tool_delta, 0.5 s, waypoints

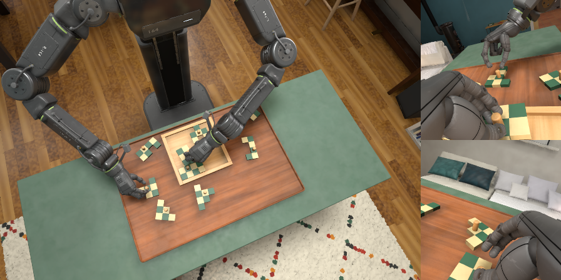R -215 952 154, 50 87 -2, 30 -19 -93, 22, tips 13 22 105, 19 57 106, 5 57 105, -8 34 55, -18 33 50. L -54 924 277, -42 90 12, 57 16 80, 8, tips 13 -28 104, 20 -49 105, 6 -48 105, -8 -34 53, -18 -33 49. Base. Camera 1008, 3 94 33, 100 -3 0

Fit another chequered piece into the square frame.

R500500500500500500501t500500500r500500500l500500500 L513483514495502513497t500498499i499501499m500501500r500500500l500500500 B500500500
